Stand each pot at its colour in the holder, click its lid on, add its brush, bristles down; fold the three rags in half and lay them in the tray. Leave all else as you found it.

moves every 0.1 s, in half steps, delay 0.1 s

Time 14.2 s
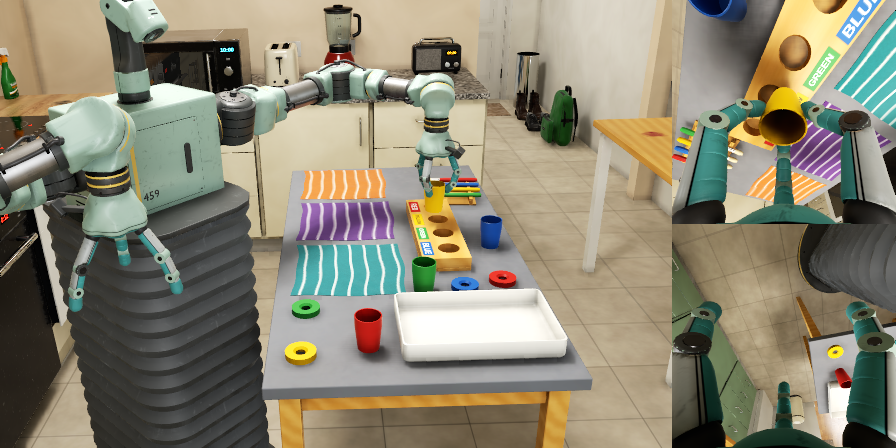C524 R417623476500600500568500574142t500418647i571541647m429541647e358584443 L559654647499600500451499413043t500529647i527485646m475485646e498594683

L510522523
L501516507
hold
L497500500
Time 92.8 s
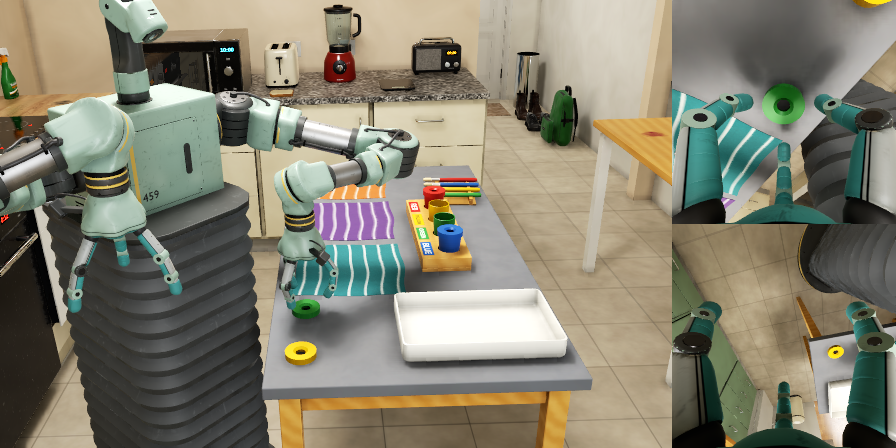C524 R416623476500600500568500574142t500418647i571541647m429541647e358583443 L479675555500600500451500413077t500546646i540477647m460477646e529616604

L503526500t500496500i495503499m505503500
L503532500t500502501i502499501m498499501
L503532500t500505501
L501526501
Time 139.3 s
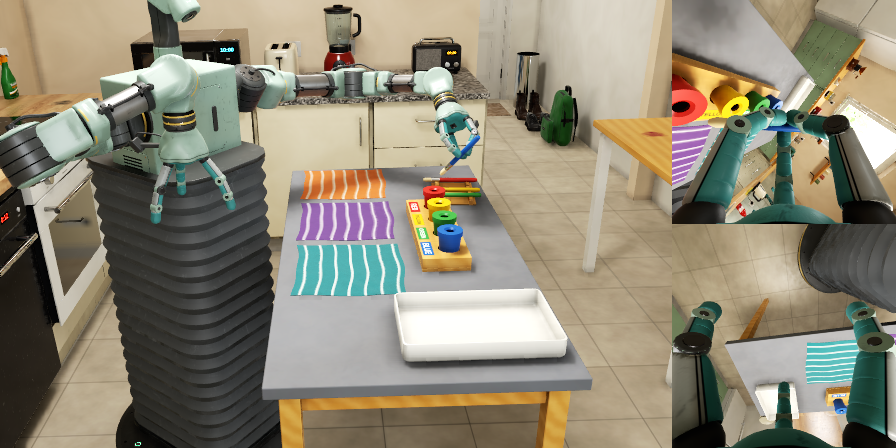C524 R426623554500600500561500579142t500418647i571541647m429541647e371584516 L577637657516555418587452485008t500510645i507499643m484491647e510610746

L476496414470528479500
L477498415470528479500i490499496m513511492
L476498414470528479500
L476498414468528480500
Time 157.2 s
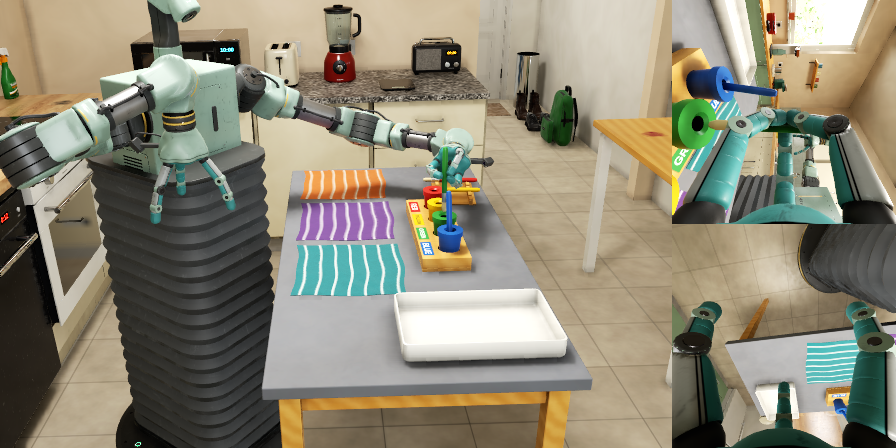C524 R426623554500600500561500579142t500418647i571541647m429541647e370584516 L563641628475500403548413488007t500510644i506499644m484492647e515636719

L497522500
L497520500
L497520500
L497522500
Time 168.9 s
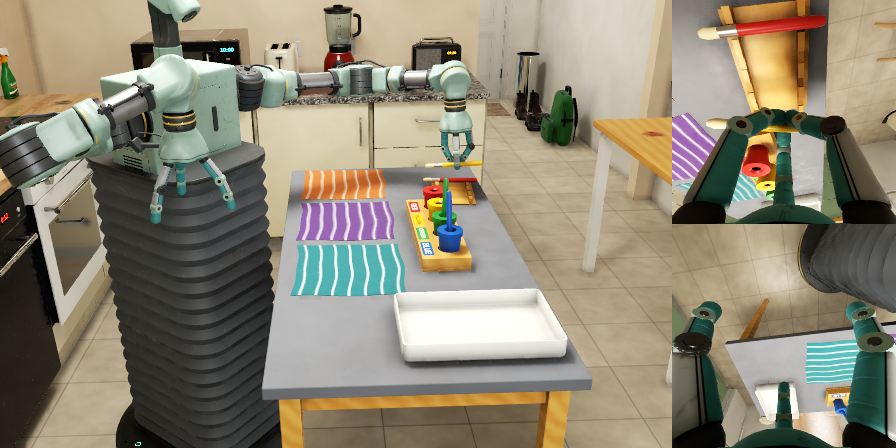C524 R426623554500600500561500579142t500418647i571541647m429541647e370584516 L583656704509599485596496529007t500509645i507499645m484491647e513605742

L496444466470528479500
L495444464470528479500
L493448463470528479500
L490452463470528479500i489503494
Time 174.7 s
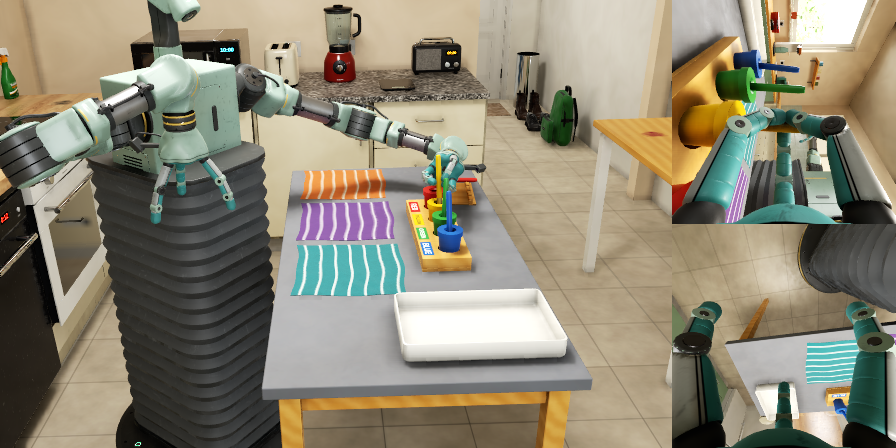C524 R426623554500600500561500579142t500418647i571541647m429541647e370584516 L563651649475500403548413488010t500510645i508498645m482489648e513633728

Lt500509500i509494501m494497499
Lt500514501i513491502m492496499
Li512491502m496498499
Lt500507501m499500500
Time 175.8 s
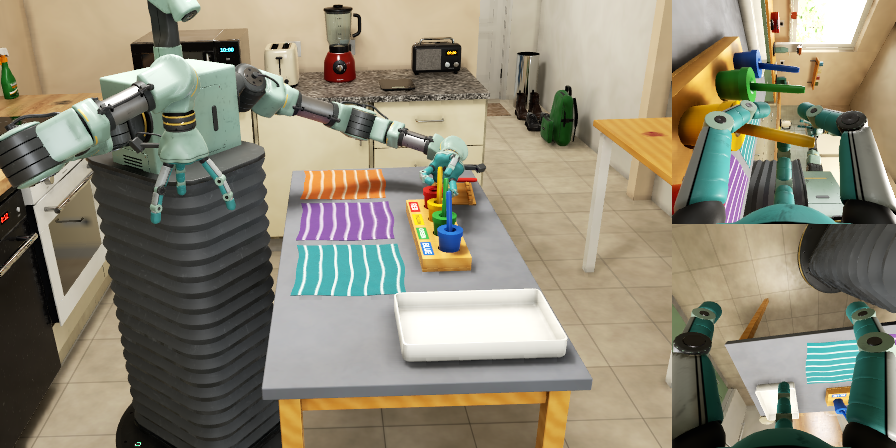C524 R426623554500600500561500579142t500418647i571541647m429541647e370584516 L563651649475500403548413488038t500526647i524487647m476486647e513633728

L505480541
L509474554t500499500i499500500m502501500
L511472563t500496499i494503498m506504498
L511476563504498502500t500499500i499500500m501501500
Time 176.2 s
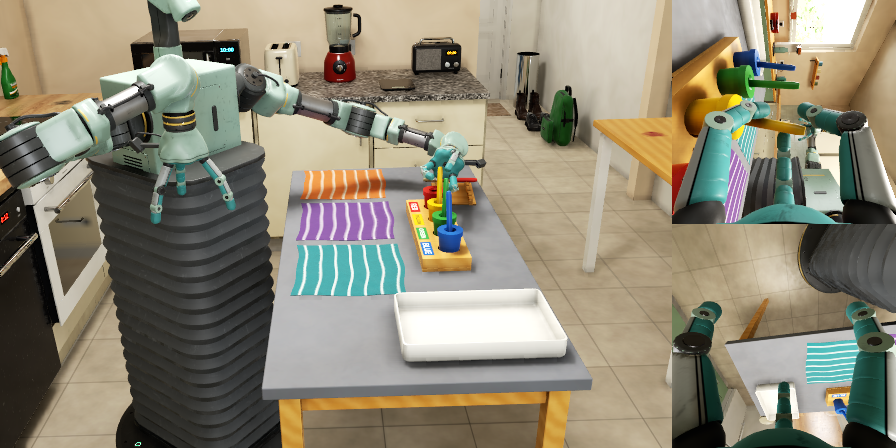C524 R426623554500600500561500579142t500418647i571541647m429541647e370584516 L565649656475500403548413488037t500526647i523487647m477487647e513631731

L510480556511490506500i499500500m500501500
L508484547519484512500i501499501m499499501
L506486543523478517500
L508488541526474520500
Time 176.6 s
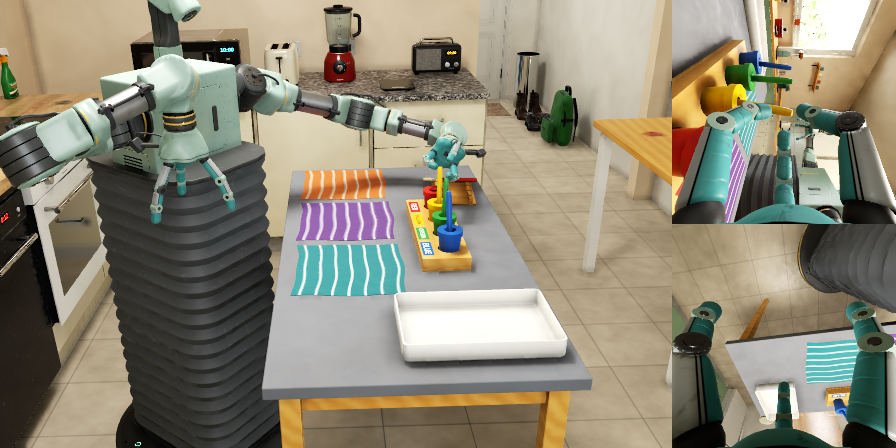C524 R426623554500600500561500579142t500418647i571541647m429541647e370584516 L567646666481506402553417485034t500525647i521487647m478488647e510625739

L509490543527472521500
L511490544530470521500
L511490544530472521500
L511490544530472521500
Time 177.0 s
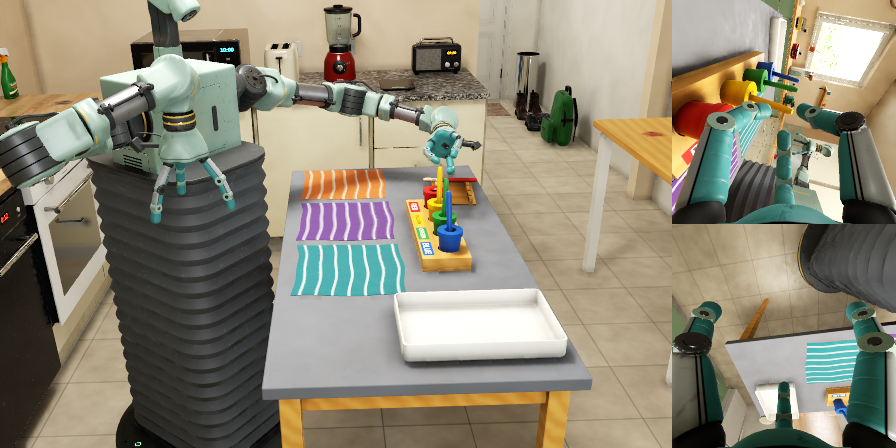C524 R426623554500600500561500579142t500418647i571541647m429541647e370584516 L570645673495521402565427481034t500525647i522487647m478487647e505616750

L511492544530472521500
L512492543530472521500
L512492543532472520500
L512492543532472520500
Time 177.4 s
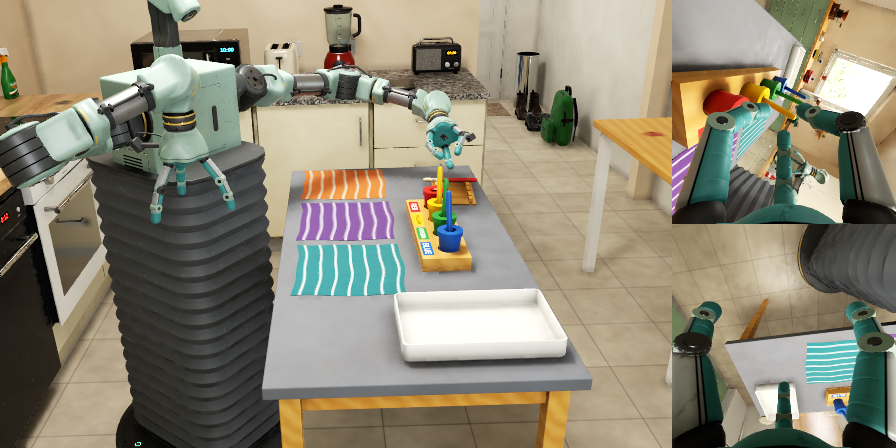C524 R426623554500600500561500579142t500418647i571541647m429541647e370584516 L573645681507538408577439481034t500525647i522487647m478487647e502607756

L511492542532472520500
L511492542530472521500
L511494542530472521500
L511496542530472521500
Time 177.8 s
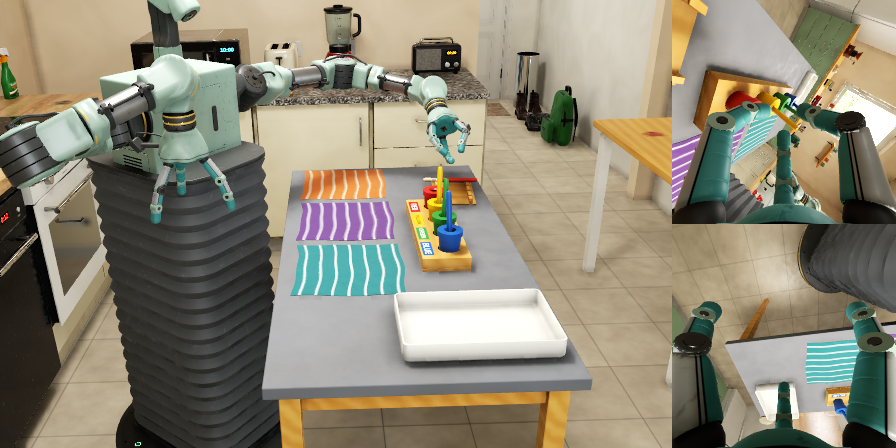C524 R426623554500600500561500579142t500418647i571541647m429541647e371584516 L576645688516555418587453485034t500525647i522487647m478487647e500602759

L509498543530470521500
L508498541530470521500
L509500543530472521500
L511504544530472521500
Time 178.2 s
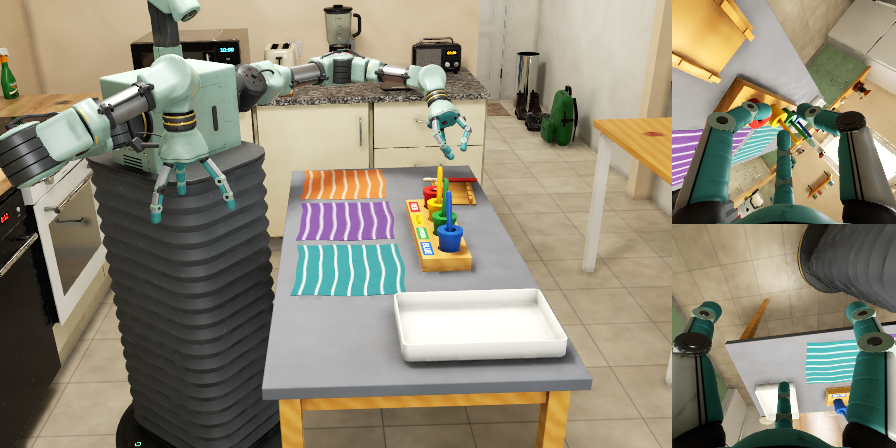C524 R426623554500600500561500579142t500418647i571541647m429541647e371584516 L578646696520571432594466493034t500525647i522487647m478487647e499600759

L510508547532472520500
L510512550532470520500
L509514551532470520500
L507518553530472521500
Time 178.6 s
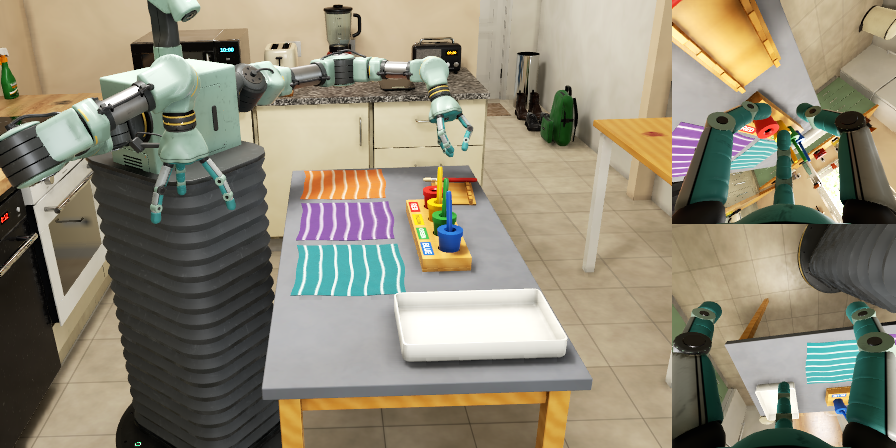C524 R426623554500600500561500579142t500418647i571541647m429541647e371584516 L580648705521584450598478504034t500525647i522487647m478487647e501601757

L507522553530472521500
L507524553530472521500
L506526551532472520500
L506526551532472520500
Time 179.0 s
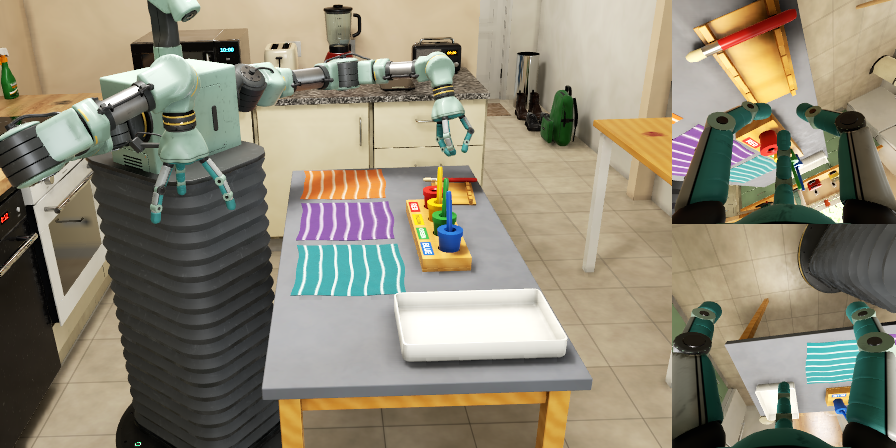C524 R426623554500600500561500579142t500418647i571541647m429541647e371584516 L582652714516594468598489518034t500525647i522487647m478487647e505604752

L506526551532472520500
L505526550530472521500
L505526547530474521500
L504526540527476518500
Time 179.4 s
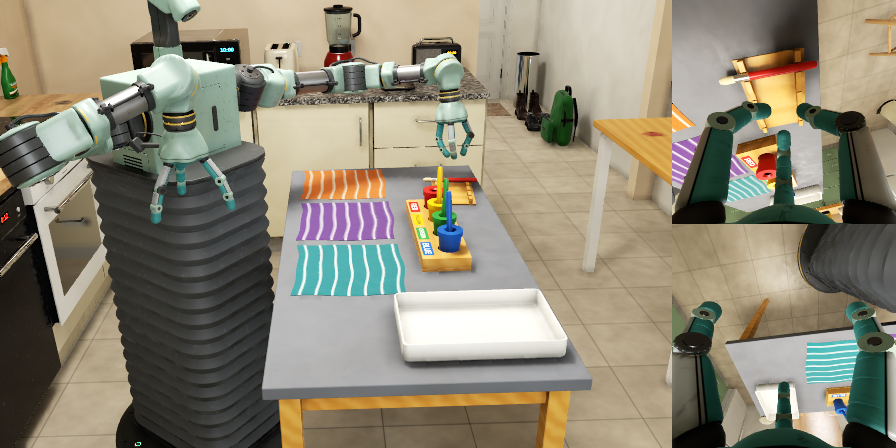C524 R426623554500600500561500579142t500418647i571541647m429541647e370584516 L583658723508599488595497532034t500525647i522487647m478487647e511606745

L503530530521482514500
L500534521514488509500
L498534513
L495530507
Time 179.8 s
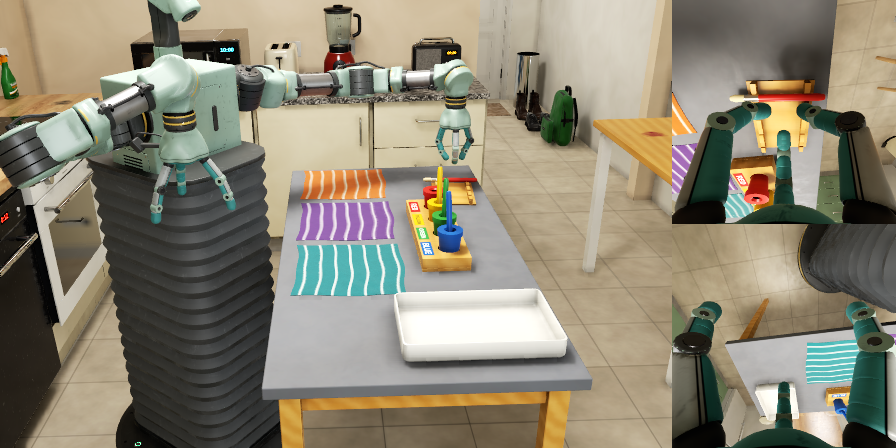C524 R426623554500600500561500579142t500418647i571541647m429541647e370584516 L584664729500600499591500542034t500525647i522487647m478487647e514608740

L496520501
hold
hold
hold
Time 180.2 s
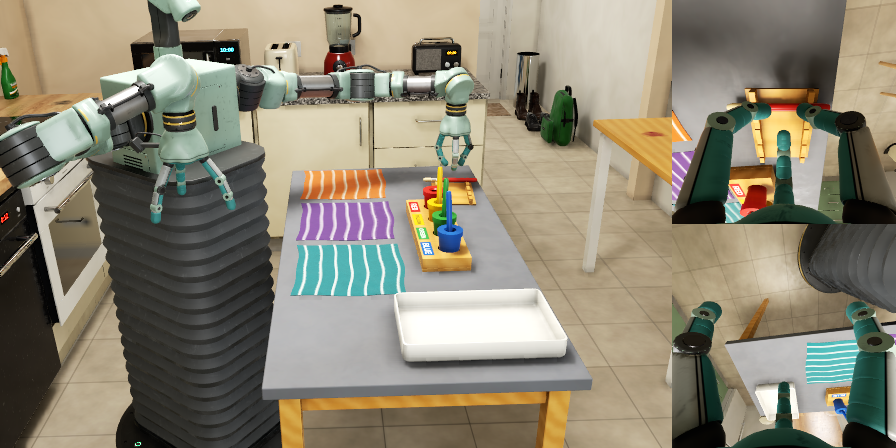C524 R426623554500600500561500579142t500418647i571541647m429541647e370584516 L584667729500600500591500542034t500525647i522487647m478487647e514609740

hold
L497506500
L497516500
L497528500
L496534498
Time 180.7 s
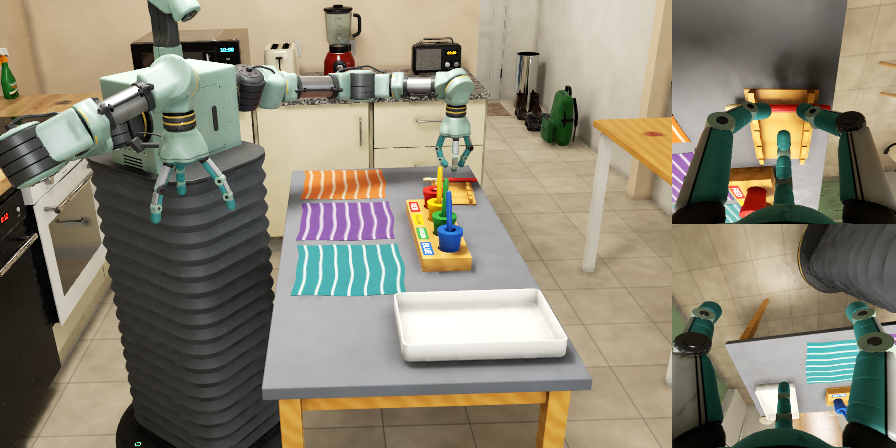C524 R426623554500600500561500579142t500418647i571541647m429541647e370584516 L584669729500600500591500542034t500525647i522487647m478487647e514610739

L497536500
L497534500
L497528500
L496524498
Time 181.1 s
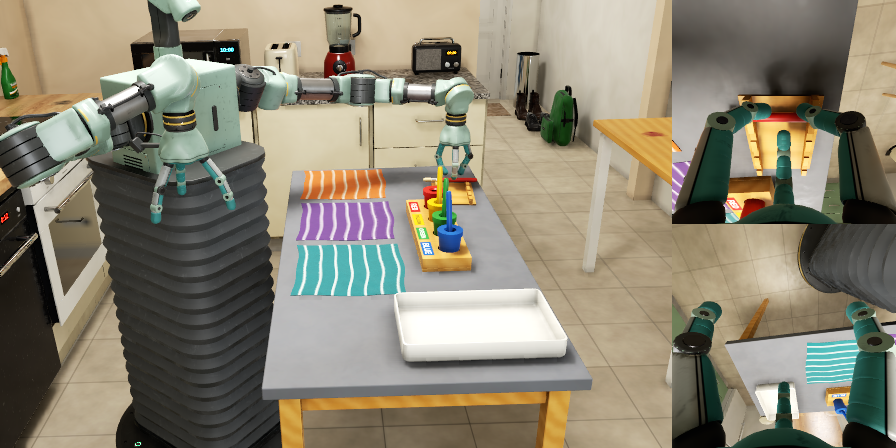C524 R426623554500600500561500579142t500418647i571541647m429541647e370584516 L584676729500600500591500542034t500525647i522487647m478487647e514613738

hold
hold
hold
L497498500
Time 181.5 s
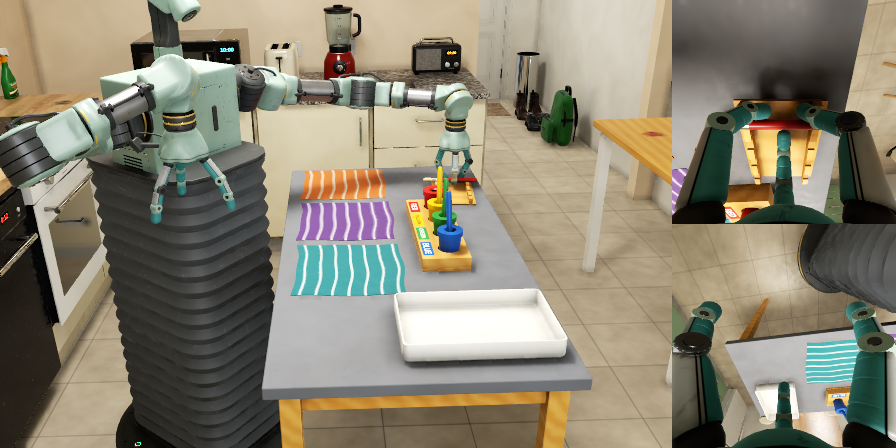C524 R426623554500600500561500579142t500418647i571541647m429541647e370584516 L584679729500600500591500542034t500525647i522487647m478487647e514614738

hold
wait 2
Lt500495500i495503500m505503500
hold
Lt500495500i495503500m505503500
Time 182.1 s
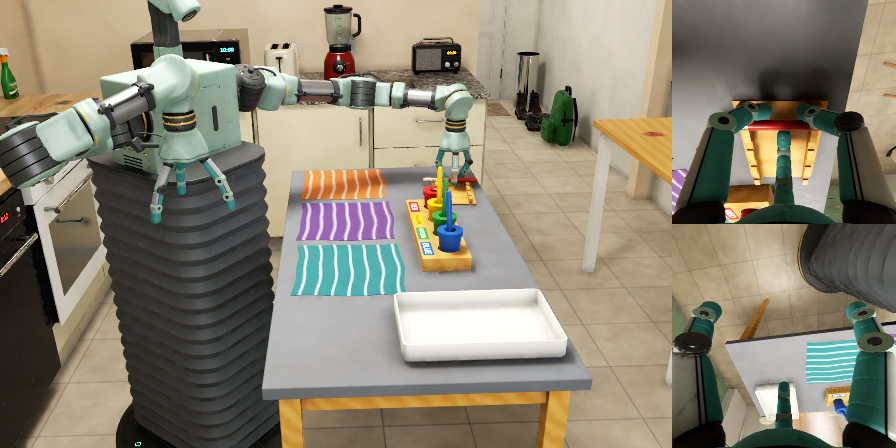C524 R426623554500600500561500579142t500418647i571541647m429541647e370584516 L584679729500600500591500542027t500521647i518489647m482489647e514614738

Lt500495500i495503500m506503500
Lt500495500i495503500m505503500
Lt500495500i495503500m501501499
L496496501t500499500i494503500
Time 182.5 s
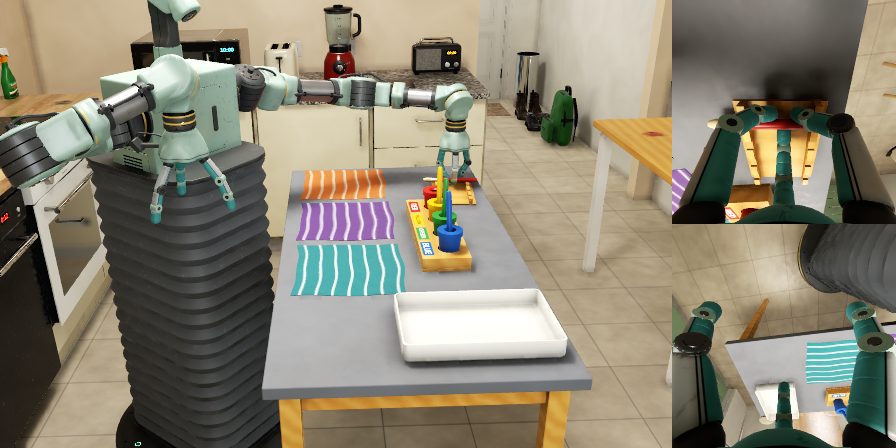C524 R426623554500600500561500579142t500418647i571541647m429541647e370584516 L584679729500600500591500542018t500516647i514492647m484491648e514614738

Li494503499
Lt500501500i493503499
Lt500496499i495503497m506503498
Lt500492497i491505494m511506495
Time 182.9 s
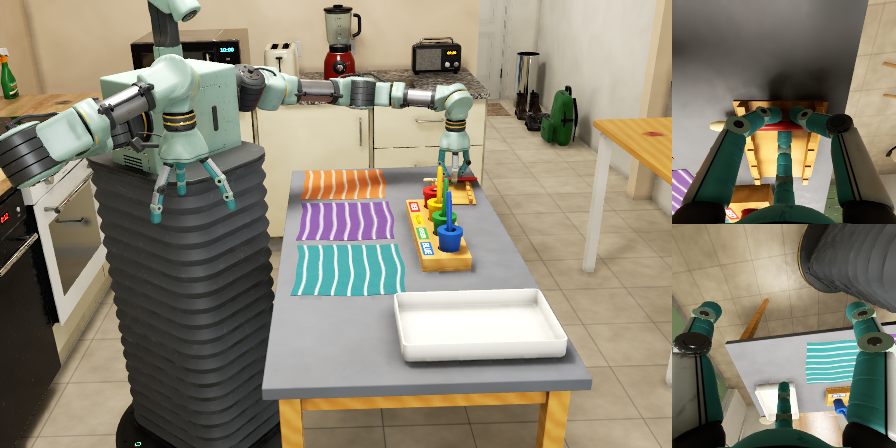C524 R426623554500600500561500579142t500418647i571541647m429541647e370584516 L584679729500600500591500542014t500515647i510495647m483491647e514614738

Lt500489495i487507491m516508492
Lt500491495i487505492
Li489502494m516509491
hold
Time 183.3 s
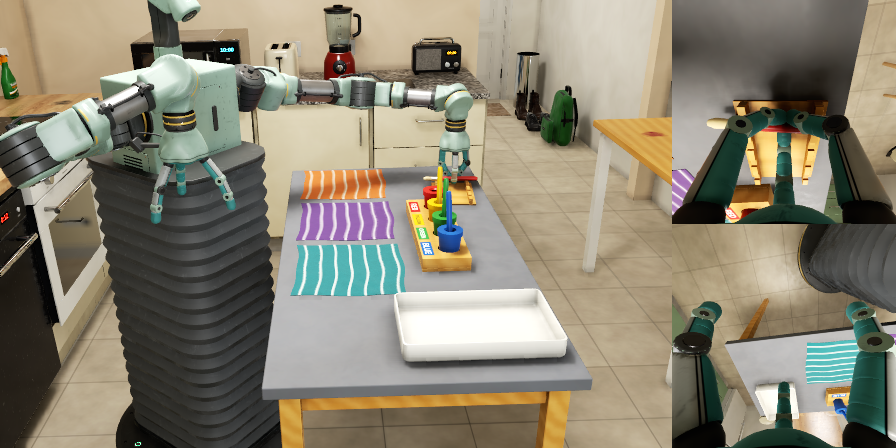C524 R426623554500600500561500579142t500418647i571541647m429541647e370584516 L584679729500600500591500542007t500510644i507500644m485491647e514614738

Lt500494497i489501495
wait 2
L496486498
L496478498
L497468500
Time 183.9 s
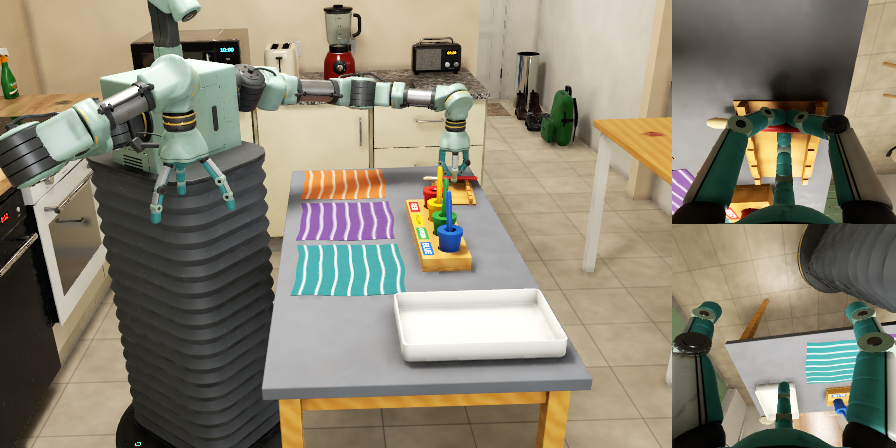C524 R426623554500600500561500579142t500418647i571541647m429541647e370584516 L584678729500600500591500542007t500510644i507500644m485491646e514613738

L497462500i489500495m515510491
L496448498
L496434498499502499500
L495426491493506495500i488499495
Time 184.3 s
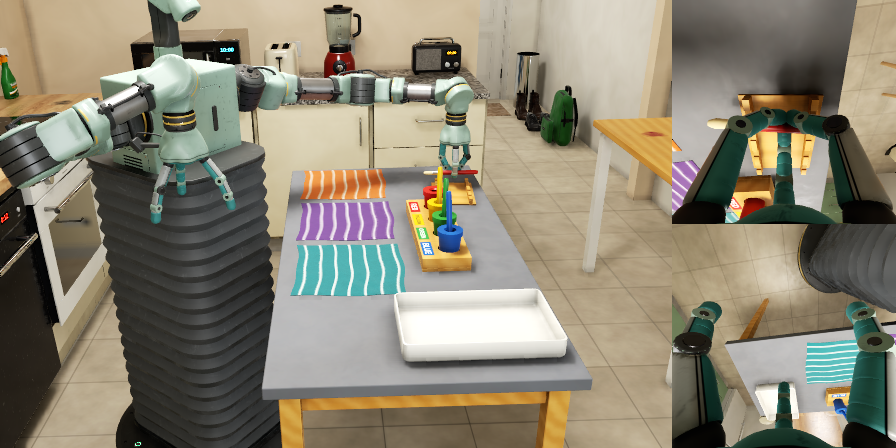C524 R426623554500600500561500579142t500418647i571541647m429541647e370584516 L584672729500600500591500542007t500510644i507499644m485492646e514610740

L495424486486512491500
L494430476479518486500
L494436473475524482500
L493442469473528479500
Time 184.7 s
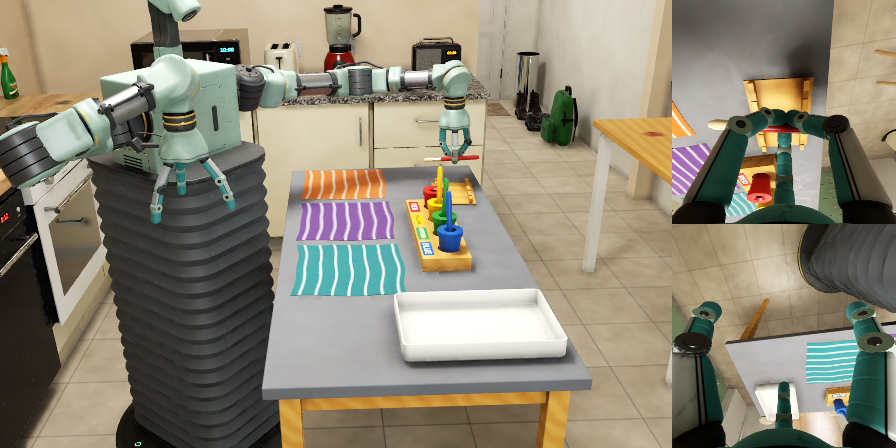C524 R426623554500600500561500579142t500418647i571541647m429541647e370584516 L584660726505600492594498535007t500510644i507499644m485492646e511606745

L495444467470528479500
L495446467470528479500
L493446466470528479500i488498495
L492450464470528479500
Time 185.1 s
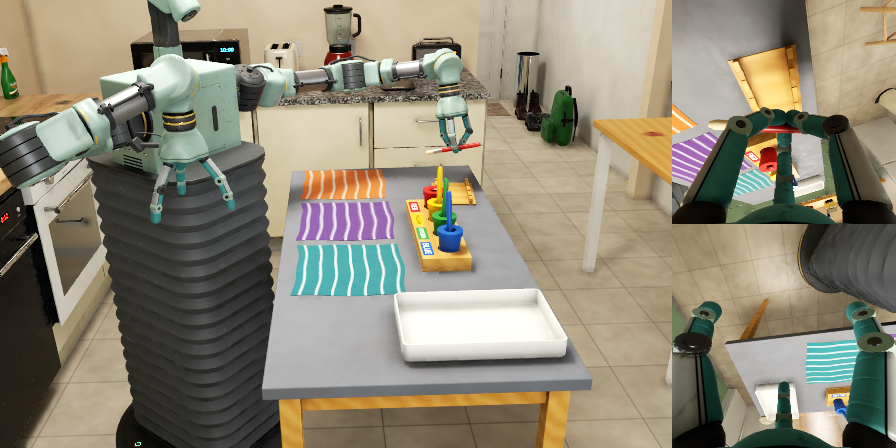C524 R426623554500600500561500579142t500418647i571541647m429541647e370584516 L584651720514595474598491520007t500510644i507499644m485492646e506603751

L490452463469528477500
L486458461467528479500
L485464460468528480500t500493497i489504494m516508492
L483468461470528479500
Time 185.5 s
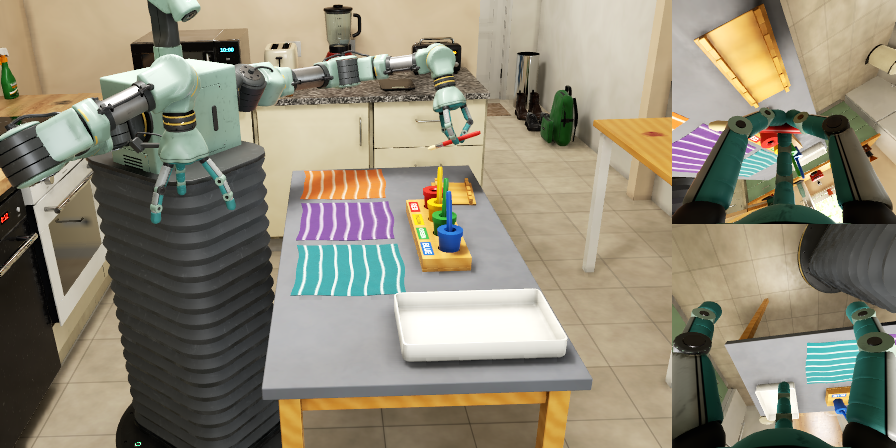C524 R426623554500600500561500579142t500418647i571541647m429541647e370584516 L583643713520587454598481506007t500510644i506499644m484492646e502601756

L483474461470528479500
L481478464470528479500
L479484462470528479500
L478486461470528479500
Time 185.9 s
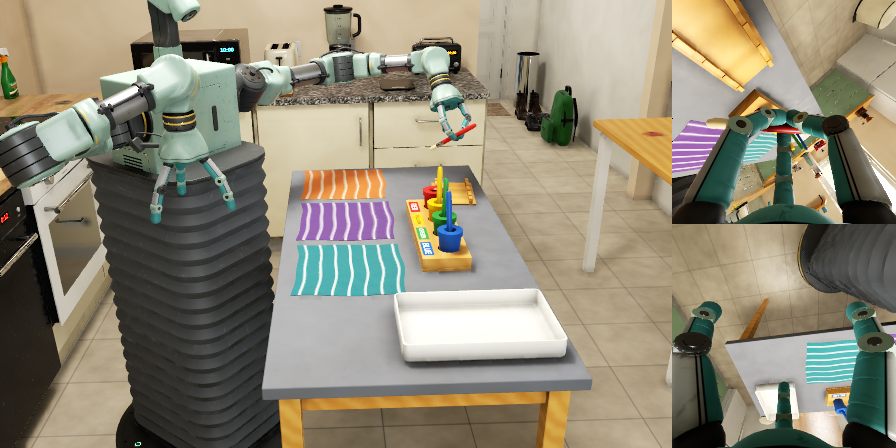C524 R426623554500600500561500579142t500418647i571541647m429541647e370584516 L581639706521575437595469494007t500510645i507500644m485491646e499599759

L477490459470528479500i489502494m514510492
L477492459468528480500
L475494458468528480500
L474496456468528480500
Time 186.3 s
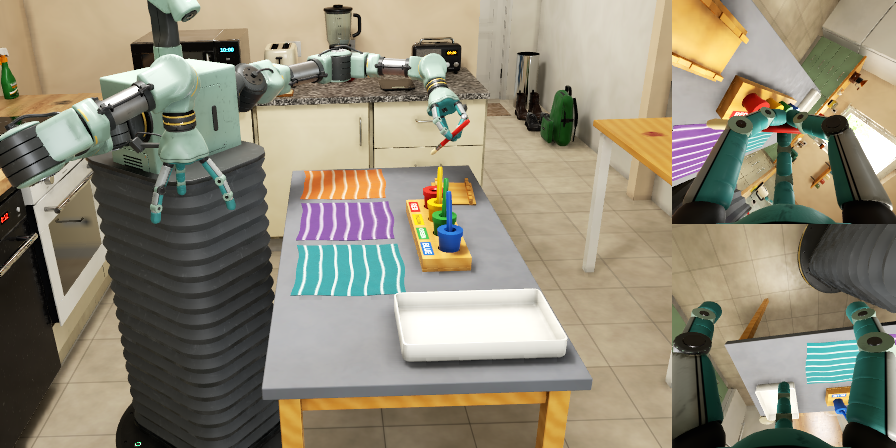C524 R426623554500600500561500579142t500418647i571541647m429541647e370584516 L577637699517560422589456486007t500510645i507499644m485492646e498598760

L474496456469528477500
L474496456469528477500
L474496456470528479500
L475496455470528479500
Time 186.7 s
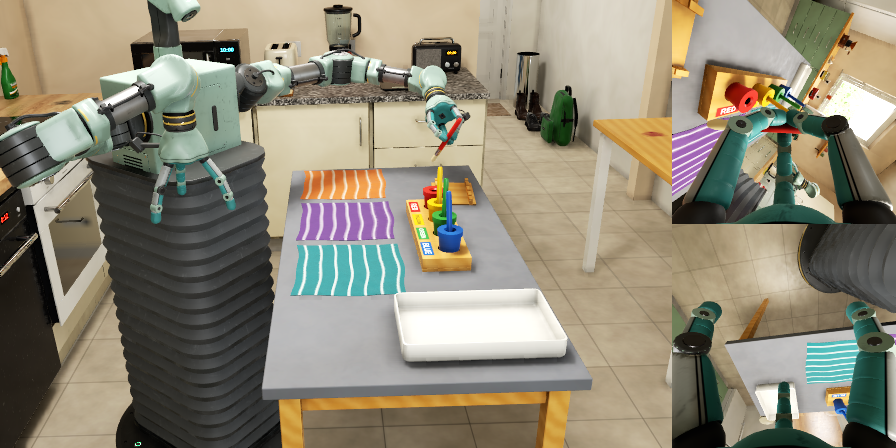C524 R426623554500600500561500579142t500418647i571541647m429541647e370584516 L573637691510542410579442481007t500510645i507499644m485492646e499601759

L475496455470528479500
L475496455470528479500
L475496455470528479500i488501494
L474496453470528479500
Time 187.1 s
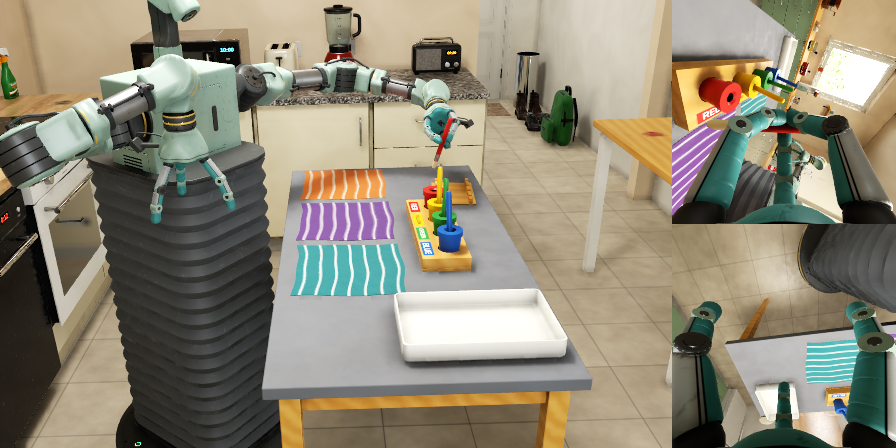C524 R426623554500600500561500579142t500418647i571541647m429541647e370584516 L569636684498525403568430480007t500510645i507499644m485492646e503608755

L475496455470528479500
L475496455470526479500
L477498456471526480500
L479500465475522485500
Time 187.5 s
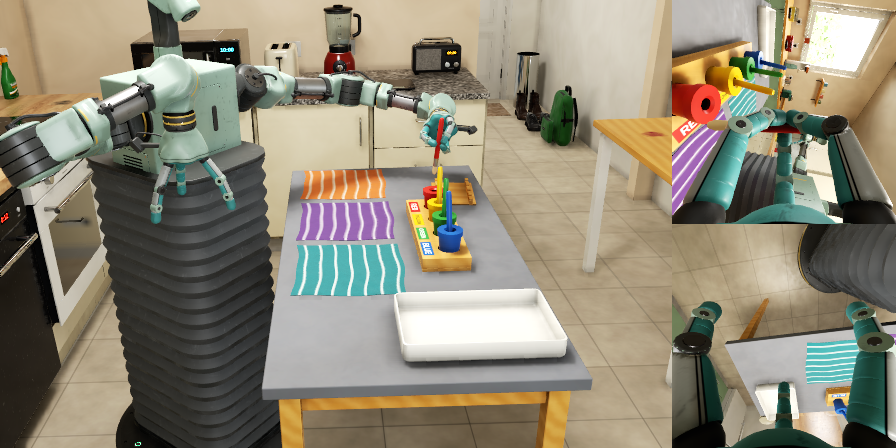C524 R426623554500600500561500579142t500418647i571541647m429541647e370584516 L565636676485509402556419484007t500510645i506499644m484492646e507617748

L483504472481518488500
L488510484
L492518491
L494516497499502499500
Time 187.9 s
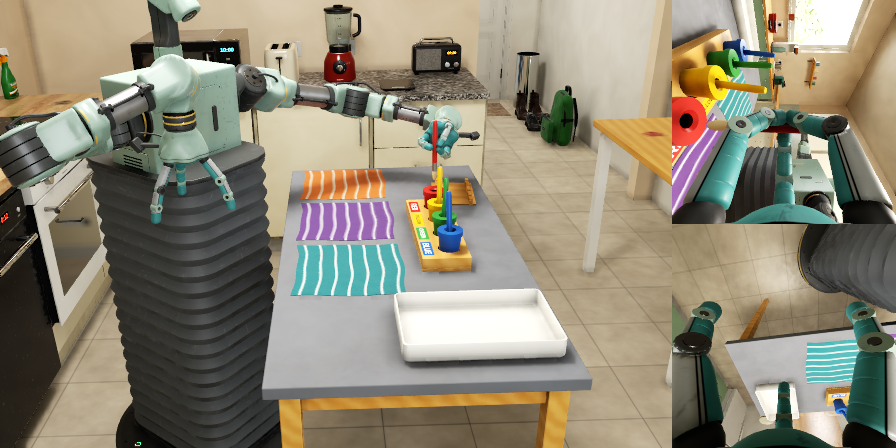C524 R426623554500600500561500579142t500418647i571541647m429541647e370584516 L563637672476500403549414488007t500510645i506499644m484492646e509622742

hold
hold
hold
L499504499
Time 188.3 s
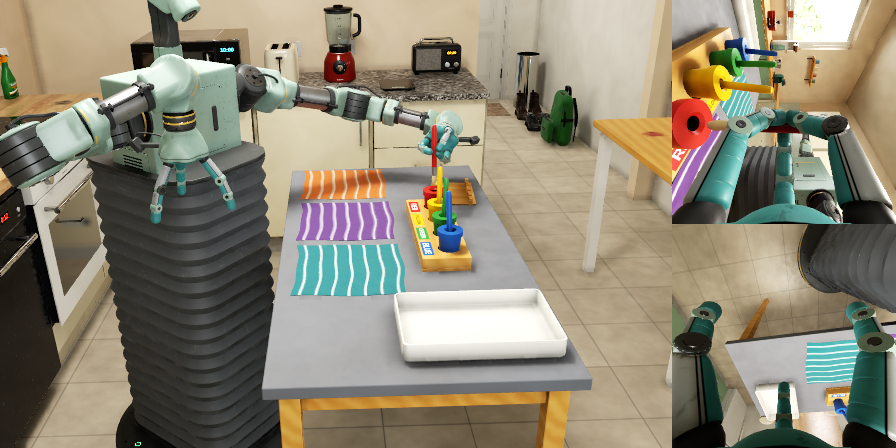C524 R426623554500600500561500579142t500418647i571541647m429541647e370584516 L563639671475500403548413488007t500510645i506499644m484492646e510623741

L499512499
L497518497t500493496i488500494
L497522497
L497522497
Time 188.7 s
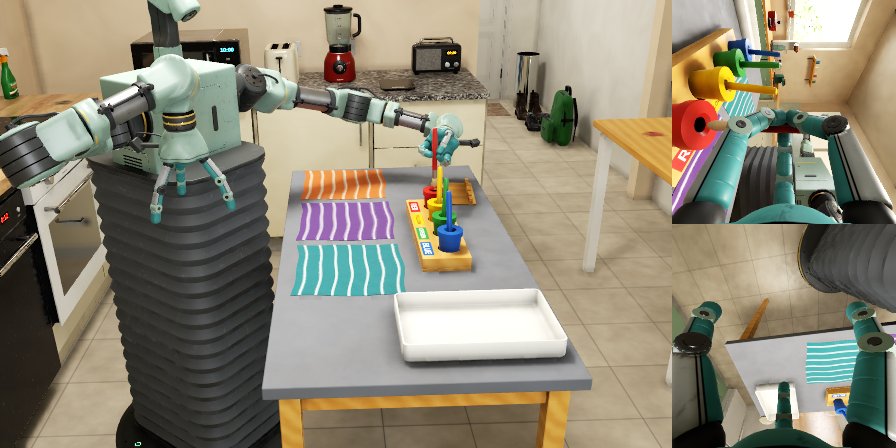C524 R426623554500600500561500579142t500418647i571541647m429541647e371584516 L563642671475500403548413488006t500510644i506499644m484492647e510625740

L497522500
L497520500
L496522498
L496522498
